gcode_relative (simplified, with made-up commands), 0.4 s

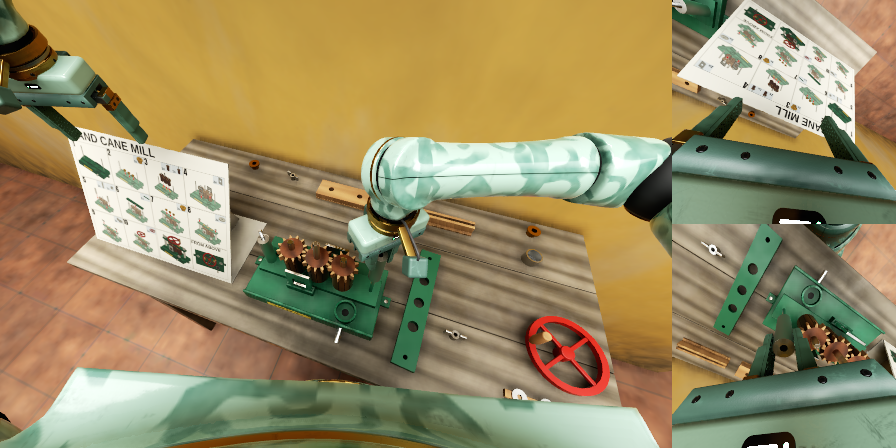R 344 -60 201, -2 -1 -100, -49 87 0, 25. L 483 425 340, 15 1 -99, -1 100 1, 110. Base. Camera 124 5 623, 57 4 -82, 6 -100 0

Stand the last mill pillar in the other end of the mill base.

T1 G91 G1 X-0.9 Y0.0 Z-53.7 A0.0 B0.0 C0.0 S19.9
